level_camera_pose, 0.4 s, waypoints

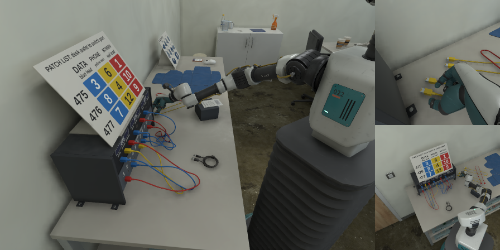R -194 641 1034, -55 76 -35, -54 0 84, 14, tips 15 27 125, 15 67 126, 6 44 75, -10 40 66, -21 39 59. Base. Camera 683, 0 58 81, 100 0 0
R451660508445576465446500584014t500500500i500500500m500500500r500500500l500500500 B500500500

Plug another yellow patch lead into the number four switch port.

R446665508447577464444500583014t500501499i500498499
